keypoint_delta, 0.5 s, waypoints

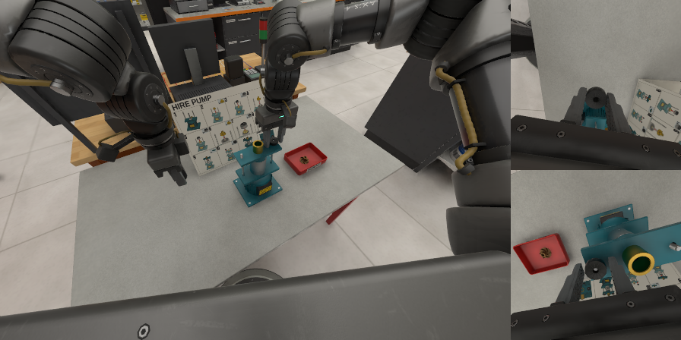R 58 379 409, 0 100 0, -89 0 -46, 40. L -190 349 251, -1 100 0, -36 0 93, 30. Base. Head -6 53. Camera 606, 0 79 61, 100 0 0

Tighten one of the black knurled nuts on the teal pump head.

R500499499456500534542501471 L500500500504499489496500511 B500500500
